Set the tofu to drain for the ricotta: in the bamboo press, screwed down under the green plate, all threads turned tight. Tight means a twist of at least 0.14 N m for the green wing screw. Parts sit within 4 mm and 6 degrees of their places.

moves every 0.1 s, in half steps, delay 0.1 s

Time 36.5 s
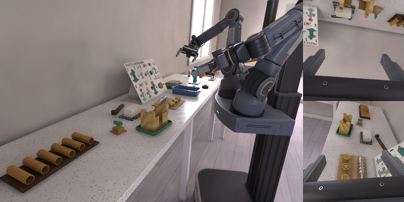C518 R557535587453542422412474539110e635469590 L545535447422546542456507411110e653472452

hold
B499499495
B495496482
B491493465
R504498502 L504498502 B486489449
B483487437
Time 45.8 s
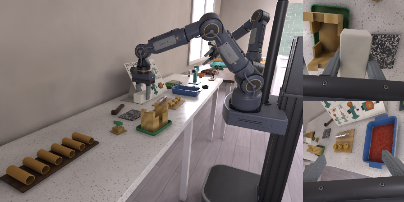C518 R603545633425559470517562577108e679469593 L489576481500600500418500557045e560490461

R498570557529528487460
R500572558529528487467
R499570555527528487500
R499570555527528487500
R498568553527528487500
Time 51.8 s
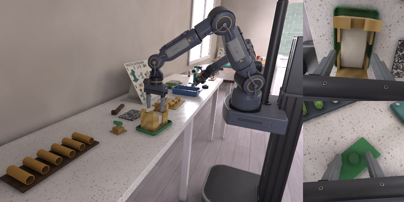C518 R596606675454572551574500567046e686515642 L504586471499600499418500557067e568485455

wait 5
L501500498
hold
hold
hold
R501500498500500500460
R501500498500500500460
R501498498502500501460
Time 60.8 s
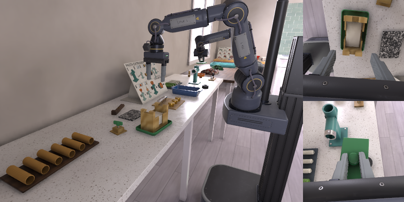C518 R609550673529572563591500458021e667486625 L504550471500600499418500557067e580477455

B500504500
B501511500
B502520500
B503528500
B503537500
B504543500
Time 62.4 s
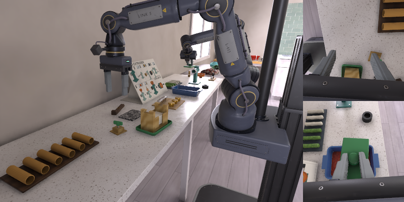C518 R573550617529572563591500458021e629487565 L468550414500600499418500557067e541477395

B507572500
B507570500
B506566500
B505561500
B504555499
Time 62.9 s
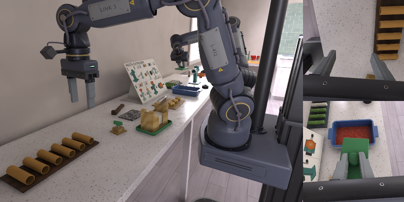C518 R553550586529572563591500458021e609487535 L448550383500600499418500557067e522477365

B504548500
B504541500
B503535500
B502526500
B501518500
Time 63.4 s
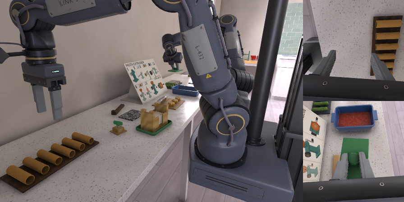C518 R538550563529572563591500458021e596486515 L433550361500600500418500557067e509477344

B501509500
hold
hold
hold
hold
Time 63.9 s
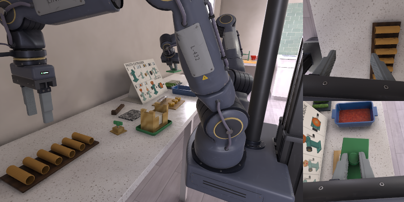C518 R536550559529572563591500458021e594486511 L430550357500600499418500557067e506477340

R500498496
R496500485
R491504469
R483508440
R474512418
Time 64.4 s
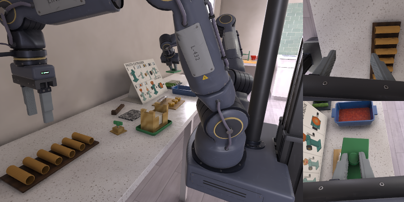C518 R535550557529572563591500458021e593486510 L430550357500600499418500557067e506477340

R468514403
R466518398500502500500e447516512
R467522396e440512504
R467524396e430498483
R467524396e426490470
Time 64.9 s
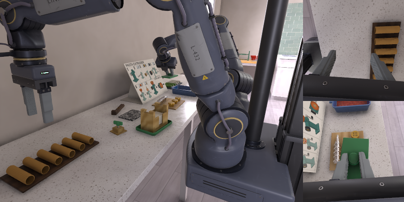C518 R526555533529572563591500458021e582488511 L430550357500600499418500557067e506477340

R465526395e422490464
R467530401e421492456
R468530402500502500500e422490446
R467532401e420494440
R466532398e420500436
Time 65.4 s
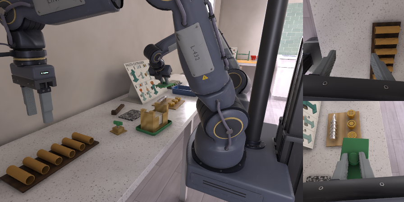C518 R517562507530572563590500457021e563485501 L430550357499600499418500557067e506477340

R466534398e424502429
R467536401e427506426
R468538406e433508424
R473536415497502501500e442510424
R479528434e459508435
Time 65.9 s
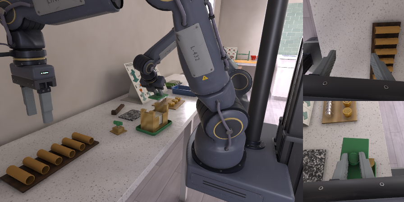C518 R508571482531571563590500456021e543486483 L430550357499600499418500557067e506477340

R486518457e472508457
R495510479
hold
hold
hold
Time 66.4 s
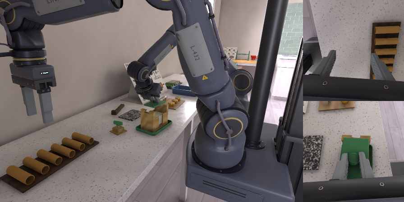C518 R504576471531572562590500456021e537487474 L430550357500600499418500557067e506477340

hold
hold
R504498502
R503498504
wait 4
R503502499502498501500
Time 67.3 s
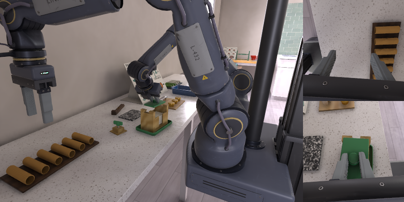C518 R504576472531572562590500456021e537487474 L430550356500600499418500557067e506477340

R503506499
R503514499
R502524501
R502534501500498500500
R502540501
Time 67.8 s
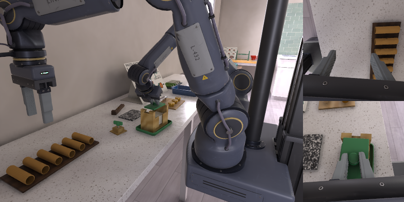C518 R504580472530572563590500456021e535489473 L430550356500600499418500557067e506477340

R502540501
R502534501
R502526501
R503518499
R503510499500500500521
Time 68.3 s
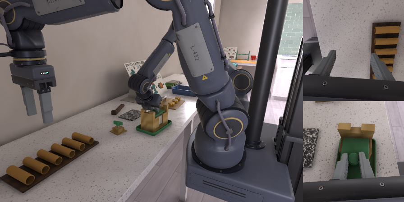C518 R504589472530572563590500457021e531493472 L430550357500600499418500557067e506477340

R502504501
R502500501
hold
hold
hold
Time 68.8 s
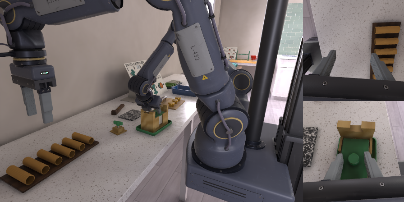C518 R504590472530572563590500457042e530494472 L430550356500600499418500557067e506477340

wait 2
R501488498
R499474493
R495452484
R491438482
R481438488
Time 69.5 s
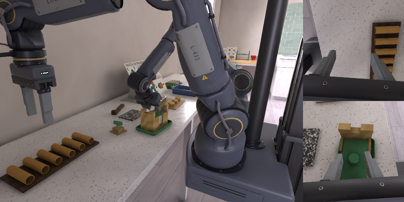C518 R503585470530572563590500457042e532492471 L430550357500600499418500557067e506477340

R468448502497498501513
R448474523496494500500
R431496544495490502500e485522522
R421516557495488502500
R420526558495488502500
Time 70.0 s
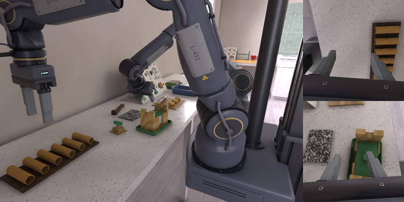C518 R495575471528573562592499460050e533491472 L430550356500600499418500557067e506477340

R419530560494488504500
R417532559494488504500
R417532559494488504500
R413532557495486502500
R414528556495486502500
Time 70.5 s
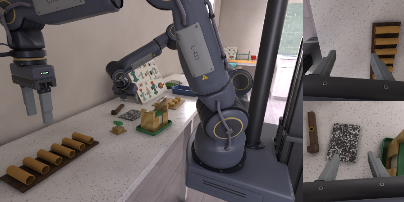C518 R471583488520577560595499470055e525502477 L430550357500600499418500557067e506477340

R413526553496486504500
R416524552496488504500
R420522549496488504500
R439516537496490503500
R462510523
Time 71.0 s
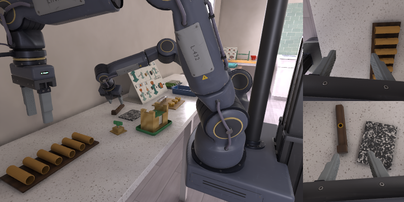C518 R451589500513580559598499479055e516518477 L430550357499600499418500557067e506477340

R481504511499496502500
hold
R502500501
hold
hold
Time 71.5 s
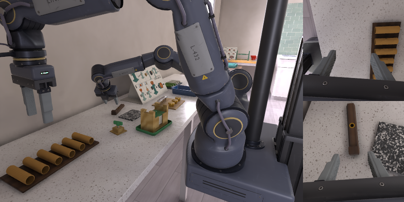C518 R444591504510581558599499483055e514524476 L430550356500600499418500557067e506477340

hold
R504512506
R504526511
R506548519
R506560523499500502500
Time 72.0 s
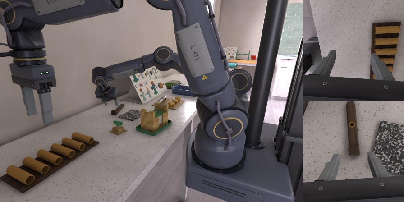C518 R444594505510581558599500483055e514525476 L430550356500600499418500557067e506477340

R507562526
R507552521
R505532513
R504518509
hold
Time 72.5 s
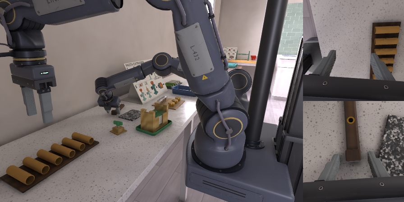C518 R445607510510581558599500483055e513532479 L430550357500600499418500557067e506477340

R504500502
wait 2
R502498501500500500460
R502498501500500500460
R503500499500500500460
R503500499500500500460
